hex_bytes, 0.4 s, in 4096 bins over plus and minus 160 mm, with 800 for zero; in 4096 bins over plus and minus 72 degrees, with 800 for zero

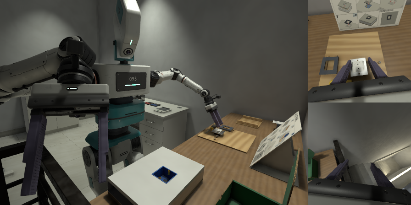R -125 177 205, 19 76 -62, -96 0 -29, 88. L 511 400 1088, 43 84 -32, -60 0 -80, 66. Base. Camera 1296, 1 23 97, 100 -4 0

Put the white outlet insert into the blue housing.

8008008008008008005007BB7C284B80280D7FA7C3800800800
